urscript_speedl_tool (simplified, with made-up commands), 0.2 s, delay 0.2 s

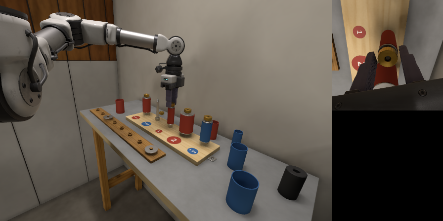R 31 197 616, 0 100 0, 51 0 86, 35. Base. Camera 327, 2 35 94, 100 -4 0

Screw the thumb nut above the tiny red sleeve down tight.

speedl(in_tool([0.000, 0.000, 0.000, 0.00, 0.00, 0.00]), a=5)
rq_move(218)
set_base([0.000, 0.000, 0.00])
